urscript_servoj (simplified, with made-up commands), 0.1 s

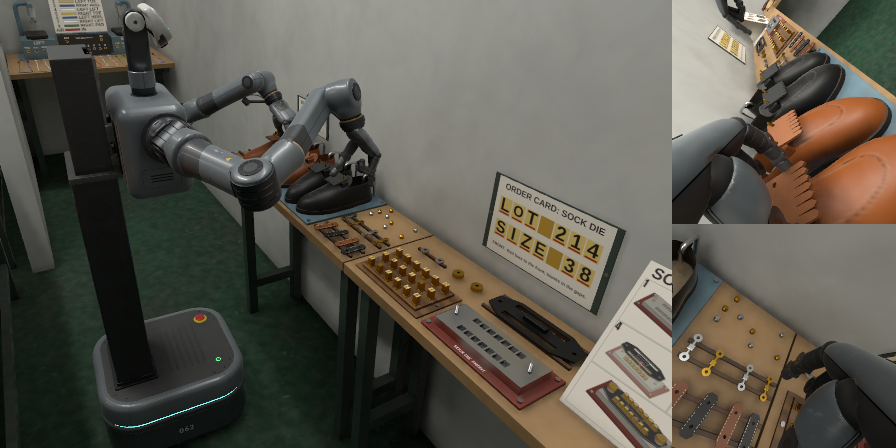R joints 35 82 -15 119 76 -104 46, 497 -363 953, -37 -11 -92, 92 -20 -34, 71, tips 17 -13 122, 29 105 123, 6 44 75, -13 41 67. L joints 28 56 -13 123 82 -78 -33, 535 170 882, 24 1 -97, -20 98 -4, 32, tips 16 -13 124, 26 -79 125, 6 -45 63, -14 -43 57. Torso joints 508. Base. Camera -140 -1425 1485, 42 77 -48, 88 -47 3
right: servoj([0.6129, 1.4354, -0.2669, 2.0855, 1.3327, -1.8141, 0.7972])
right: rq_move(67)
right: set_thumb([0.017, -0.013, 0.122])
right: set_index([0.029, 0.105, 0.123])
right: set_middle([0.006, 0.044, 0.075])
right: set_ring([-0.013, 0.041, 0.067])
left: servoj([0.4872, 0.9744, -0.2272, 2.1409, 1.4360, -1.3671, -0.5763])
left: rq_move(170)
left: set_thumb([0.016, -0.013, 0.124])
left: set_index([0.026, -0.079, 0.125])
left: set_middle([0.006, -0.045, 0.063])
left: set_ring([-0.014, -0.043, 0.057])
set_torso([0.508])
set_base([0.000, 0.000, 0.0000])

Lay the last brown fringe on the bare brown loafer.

right: servoj([0.6146, 1.4344, -0.2687, 2.0844, 1.3318, -1.8146, 0.7970])
right: set_index([0.029, 0.106, 0.124])
right: set_middle([0.006, 0.044, 0.076])
right: set_ring([-0.013, 0.040, 0.067])
left: servoj([0.4751, 0.9707, -0.2354, 2.1392, 1.4240, -1.3561, -0.5848])
left: rq_move(210)
left: set_thumb([0.020, -0.033, 0.121])
left: set_index([0.024, -0.058, 0.121])
left: set_ring([-0.013, -0.043, 0.057])
set_base([0.000, 0.000, -0.0003])
